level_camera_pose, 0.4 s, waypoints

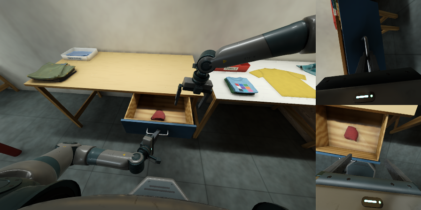R 174 453 409, -8 100 2, 99 8 -10, 128. L 2 657 334, 39 44 81, -4 89 -46, 12. Base. Head 5 48. Camera 1354, 0 75 67, 100 0 0
R543613352492600502599508490128 L500664334539544581496589454012 B500500500 E500500

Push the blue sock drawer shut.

R559606348500600500600500490128 L500664333539544581496588454000
